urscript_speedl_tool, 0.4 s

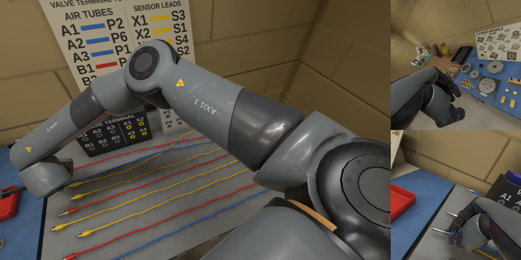R -428 557 269, -27 96 -10, -35 0 94, 6, tips 15 35 124, 24 56 126, 6 59 125, -14 43 56. L -542 106 -217, -1 100 0, 99 1 -14, 22, tips 16 -28 124, 25 -66 124, 6 -66 124, -13 -40 66. Base. Head -35 48. Camera 615, 0 74 67, 100 0 0

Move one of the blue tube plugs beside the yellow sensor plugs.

speedl(in_tool([-0.003, -0.003, 0.080, -0.01, -0.39, 0.01]), a=5) # right
rq_move(255) # right
set_thumb([0.000, 0.000, 0.000]) # right
set_index([0.000, 0.000, 0.000]) # right
set_middle([0.000, 0.000, 0.000]) # right
set_ring([0.000, 0.000, 0.000]) # right
speedl(in_tool([0.000, 0.000, 0.000, 0.00, 0.00, 0.00]), a=5) # left
rq_move(196) # left
set_thumb([0.000, 0.000, 0.000]) # left
set_index([0.000, 0.000, 0.000]) # left
set_middle([0.000, 0.000, 0.000]) # left
set_ring([0.000, 0.000, 0.000]) # left
set_base([0.000, 0.000, 0.000])
set_head([0.00, 0.00])
